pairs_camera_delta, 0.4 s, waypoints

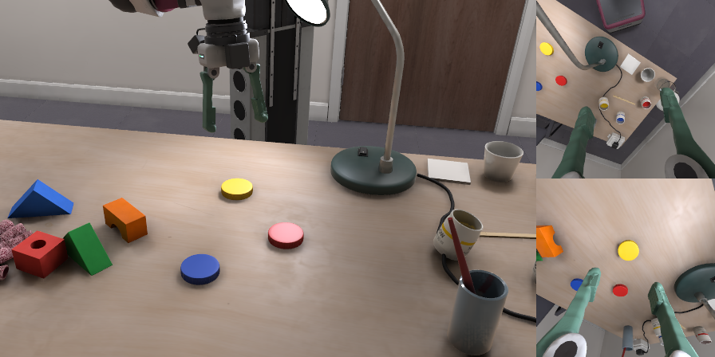R -53 -99 930, 8 94 34, 89 -22 39, 75. L 328 -309 865, -2 86 51, 80 -29 52, 100. Camera 533, 2 -86 -51

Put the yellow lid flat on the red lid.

R: position x=+0 y=+38 z=+22 rotation rx=+0.0 ry=+0.0 rz=-0.1 | L: position x=-1 y=+39 z=+22 rotation rx=+0.1 ry=+0.0 rz=+0.0
